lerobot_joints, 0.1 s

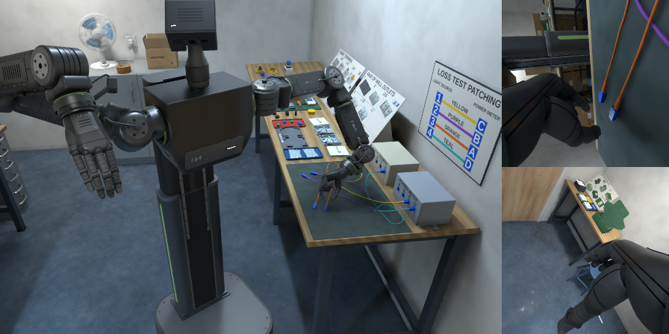R joints 33 123 0 121 -63 70 -152, 360 -349 483, 0 0 -100, 100 0 0, 81, tips 13 -10 103, 18 89 104, 3 90 105, -11 90 102, -24 88 86. L joints 82 98 -131 97 -36 70 -16, 227 388 48, 43 -58 -69, 81 59 0, 13, tips 13 -21 104, 13 -58 105, 5 -36 62, -8 -33 55, -18 -33 50. Torso joints 761. Base. Camera 967 -453 836, -71 48 -52, 57 82 -1
{"right_j1.pos": 33.2, "right_j2.pos": 122.9, "right_j3.pos": -0.3, "right_j4.pos": 121.4, "right_j5.pos": -63.0, "right_j6.pos": 69.9, "right_j7.pos": -152.4, "right_grip.pos": 100, "right_thumb_x.pos": 12.5, "right_thumb_y.pos": -10.3, "right_thumb_z.pos": 103.3, "right_index_x.pos": 17.8, "right_index_y.pos": 89.0, "right_index_z.pos": 104.3, "right_middle_x.pos": 3.3, "right_middle_y.pos": 89.6, "right_middle_z.pos": 105.3, "right_ring_x.pos": -10.5, "right_ring_y.pos": 89.9, "right_ring_z.pos": 102.2, "right_little_x.pos": -23.7, "right_little_y.pos": 87.8, "right_little_z.pos": 85.8, "left_j1.pos": 82.3, "left_j2.pos": 98.2, "left_j3.pos": -131.5, "left_j4.pos": 97.4, "left_j5.pos": -36.0, "left_j6.pos": 70.1, "left_j7.pos": -16.2, "left_grip.pos": 17, "left_thumb_x.pos": 12.5, "left_thumb_y.pos": -21.1, "left_thumb_z.pos": 104.0, "left_index_x.pos": 12.7, "left_index_y.pos": -58.3, "left_index_z.pos": 105.3, "left_middle_x.pos": 5.2, "left_middle_y.pos": -36.0, "left_middle_z.pos": 61.9, "left_ring_x.pos": -8.0, "left_ring_y.pos": -33.4, "left_ring_z.pos": 55.4, "left_little_x.pos": -18.2, "left_little_y.pos": -32.6, "left_little_z.pos": 49.8, "t1.pos": 760.5, "forward.pos": 0.0, "left.pos": 0.0, "turn_left.pos": 0.0}

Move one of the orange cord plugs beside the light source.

{"right_j1.pos": 33.1, "right_j2.pos": 122.9, "right_j3.pos": -0.3, "right_j4.pos": 121.4, "right_j5.pos": -63.0, "right_j6.pos": 69.9, "right_j7.pos": -152.4, "right_grip.pos": 100, "right_thumb_x.pos": 12.5, "right_thumb_y.pos": -10.3, "right_thumb_z.pos": 103.3, "right_index_x.pos": 17.8, "right_index_y.pos": 89.0, "right_index_z.pos": 104.3, "right_middle_x.pos": 3.3, "right_middle_y.pos": 89.6, "right_middle_z.pos": 105.3, "right_ring_x.pos": -10.6, "right_ring_y.pos": 89.9, "right_ring_z.pos": 102.2, "right_little_x.pos": -23.7, "right_little_y.pos": 87.8, "right_little_z.pos": 85.8, "left_j1.pos": 81.9, "left_j2.pos": 96.6, "left_j3.pos": -132.9, "left_j4.pos": 96.2, "left_j5.pos": -34.8, "left_j6.pos": 69.4, "left_j7.pos": -18.0, "left_grip.pos": 17, "left_thumb_x.pos": 12.6, "left_thumb_y.pos": -21.0, "left_thumb_z.pos": 104.0, "left_index_x.pos": 13.0, "left_index_y.pos": -58.4, "left_index_z.pos": 104.9, "left_middle_x.pos": 5.7, "left_middle_y.pos": -36.5, "left_middle_z.pos": 61.6, "left_ring_x.pos": -8.1, "left_ring_y.pos": -33.4, "left_ring_z.pos": 55.5, "left_little_x.pos": -18.1, "left_little_y.pos": -32.5, "left_little_z.pos": 49.8, "t1.pos": 760.5, "forward.pos": 0.0, "left.pos": 0.0, "turn_left.pos": 0.0}
